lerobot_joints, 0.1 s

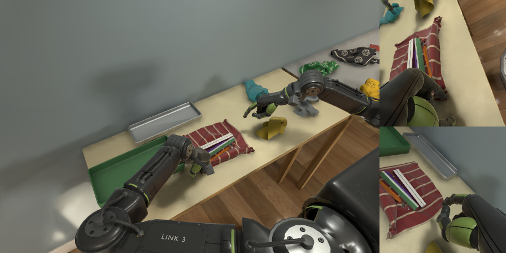R joints 39 45 -39 121 54 -77 32, 445 -139 885, -8 15 -99, 91 42 -1, 0, tips 33 78 95, 29 110 121, 5 40 64, -10 38 59, -22 37 55. L joints 75 53 -95 109 85 -51 -19, 413 163 799, -6 16 -98, -30 94 17, 18, tips 15 -23 124, 15 -70 125, 6 -43 74, -10 -40 66, -21 -39 60. Torso joints 380. Base. Camera 53 390 1515, 59 -32 -74, -50 -87 -2
{"right_j1.pos": 38.6, "right_j2.pos": 45.4, "right_j3.pos": -38.9, "right_j4.pos": 121.0, "right_j5.pos": 53.5, "right_j6.pos": -77.1, "right_j7.pos": 31.9, "right_grip.pos": 0, "right_thumb_x.pos": 32.7, "right_thumb_y.pos": 77.7, "right_thumb_z.pos": 94.7, "right_index_x.pos": 28.7, "right_index_y.pos": 110.0, "right_index_z.pos": 121.2, "right_middle_x.pos": 5.4, "right_middle_y.pos": 40.0, "right_middle_z.pos": 64.1, "right_ring_x.pos": -10.0, "right_ring_y.pos": 37.5, "right_ring_z.pos": 58.5, "right_little_x.pos": -22.2, "right_little_y.pos": 37.0, "right_little_z.pos": 54.6, "left_j1.pos": 74.7, "left_j2.pos": 53.5, "left_j3.pos": -95.1, "left_j4.pos": 108.6, "left_j5.pos": 84.6, "left_j6.pos": -50.8, "left_j7.pos": -18.9, "left_grip.pos": 19, "left_thumb_x.pos": 14.9, "left_thumb_y.pos": -23.3, "left_thumb_z.pos": 124.2, "left_index_x.pos": 14.8, "left_index_y.pos": -70.2, "left_index_z.pos": 125.0, "left_middle_x.pos": 6.3, "left_middle_y.pos": -43.1, "left_middle_z.pos": 73.8, "left_ring_x.pos": -9.9, "left_ring_y.pos": -40.5, "left_ring_z.pos": 66.0, "left_little_x.pos": -21.2, "left_little_y.pos": -38.9, "left_little_z.pos": 59.6, "t1.pos": 380.3, "forward.pos": 0.0, "left.pos": 0.0, "turn_left.pos": 0.0}

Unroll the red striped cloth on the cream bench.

{"right_j1.pos": 38.6, "right_j2.pos": 45.4, "right_j3.pos": -38.9, "right_j4.pos": 121.0, "right_j5.pos": 53.5, "right_j6.pos": -77.2, "right_j7.pos": 31.9, "right_grip.pos": 0, "right_thumb_x.pos": 32.7, "right_thumb_y.pos": 77.6, "right_thumb_z.pos": 94.7, "right_index_x.pos": 28.8, "right_index_y.pos": 110.3, "right_index_z.pos": 121.2, "right_middle_x.pos": 5.3, "right_middle_y.pos": 40.0, "right_middle_z.pos": 64.0, "right_ring_x.pos": -10.2, "right_ring_y.pos": 37.5, "right_ring_z.pos": 59.1, "right_little_x.pos": -22.1, "right_little_y.pos": 37.4, "right_little_z.pos": 54.6, "left_j1.pos": 74.6, "left_j2.pos": 53.8, "left_j3.pos": -95.3, "left_j4.pos": 109.3, "left_j5.pos": 84.0, "left_j6.pos": -50.7, "left_j7.pos": -18.3, "left_grip.pos": 19, "left_thumb_x.pos": 15.0, "left_thumb_y.pos": -23.7, "left_thumb_z.pos": 124.5, "left_index_x.pos": 14.4, "left_index_y.pos": -70.4, "left_index_z.pos": 125.1, "left_middle_x.pos": 6.3, "left_middle_y.pos": -43.3, "left_middle_z.pos": 74.0, "left_ring_x.pos": -9.9, "left_ring_y.pos": -40.5, "left_ring_z.pos": 66.0, "left_little_x.pos": -21.0, "left_little_y.pos": -38.8, "left_little_z.pos": 59.6, "t1.pos": 380.2, "forward.pos": 0.0, "left.pos": 0.1, "turn_left.pos": 0.0}
